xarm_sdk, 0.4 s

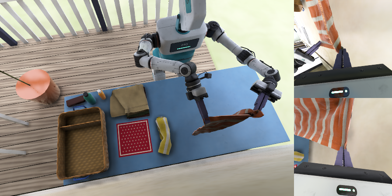R 723 -105 532, 87 17 -46, 47 -2 88, 3. L 733 145 533, 65 -75 12, 76 65 -1, 3. Base. Camera 850 -400 1296, -37 6 -93, 22 98 -3
right.set_servo_cartesian([723.0, -104.8, 531.7, 117.7, -5.8, 98.0])
right.set_gripper_position(20)
left.set_servo_cartesian([733.4, 144.6, 533.0, -3.5, 83.0, -52.8])
left.set_gripper_position(22)
base.move(0.0, 0.0, 0.0)

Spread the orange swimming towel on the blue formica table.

right.set_servo_cartesian([723.7, -107.4, 522.7, 117.7, -5.5, 97.7])
right.set_gripper_position(0)
left.set_servo_cartesian([734.6, 148.5, 525.2, -0.9, 83.6, -49.8])
left.set_gripper_position(0)
base.move(0.0, -0.1, 0.0)
